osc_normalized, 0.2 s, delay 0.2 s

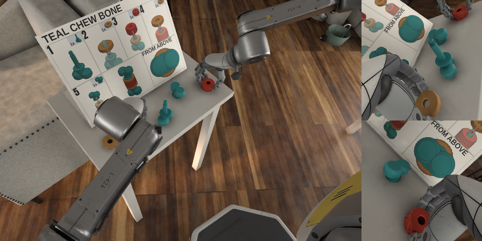R 611 -124 23, 0 0 -100, 91 42 0, 40, tips 14 23 134, 25 79 135, 6 79 135, -11 74 131. L 559 181 47, 0 1 -100, -82 58 0, 44, tips 13 -17 134, 26 -77 136, 7 -78 135, -11 -44 71. Base. Camera 179 313 691, 43 -33 -84, -53 -84 6

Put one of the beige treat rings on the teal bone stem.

[0.000, 0.000, 0.000, 0.000, 0.000, 0.000, 0.53, -0.006, 0.002, 0.000, 0.000, 0.000, 0.000, 0.000, 0.000, 0.000, 0.000, 0.000, 0.000, 0.011, -0.179, 0.181, 0.000, 0.000, 0.000, 0.48, 0.002, -0.006, -0.001, 0.000, 0.011, 0.002, 0.000, 0.006, -0.003, 0.000, 0.000, -0.017, 0.000, 0.000, 0.000]
